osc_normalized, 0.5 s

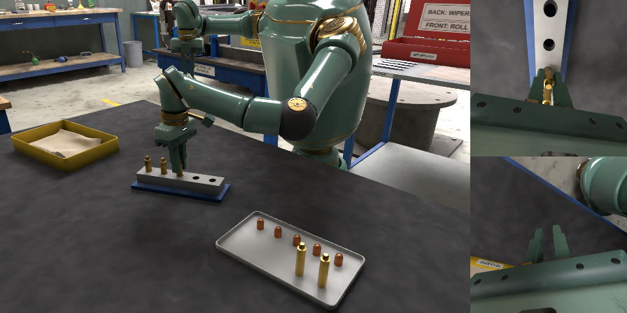R 420 -239 194, 1 0 -100, -94 35 -1, 16. L 562 245 67, 1 0 -100, 73 68 1, 15. Base. Camera 694 1054 486, -30 -85 -44, -94 33 0

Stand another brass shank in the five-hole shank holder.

[0.000, 0.000, 0.000, 0.000, 0.000, 0.000, 0.71, 0.003, -0.002, -0.020, 0.000, 0.000, 0.000, 1.00, 0.000, 0.000, 0.000]
